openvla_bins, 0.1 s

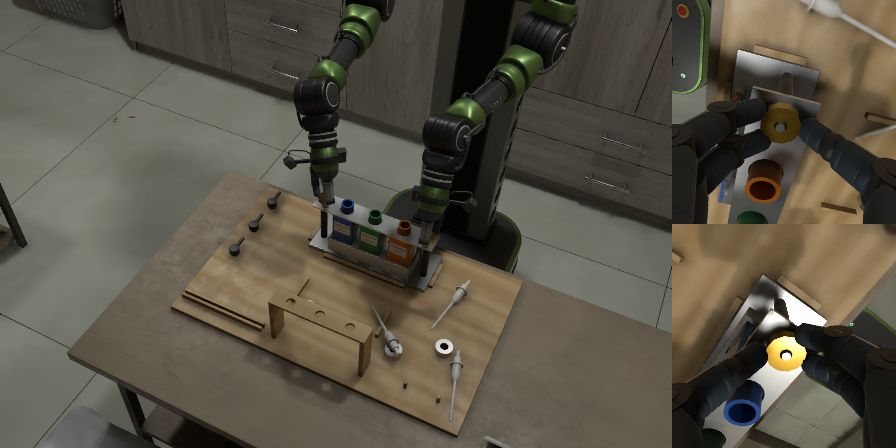R -27 -62 1619, -2 64 77, -24 -75 62, 20, tips 0 -20 144, 12 16 146, -12 19 146. L 194 23 1543, 1 65 76, -32 72 -61, 20, tips 0 19 145, 12 -21 146, -12 -16 146. Base. Camera 1298, 1 -68 -73

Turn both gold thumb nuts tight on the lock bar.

128 128 128 128 128 128 51 128 127 128 128 130 128 128 130 128 128 128 128 128 128 128 51 128 130 128 128 126 128 128 127 128 128 128 128
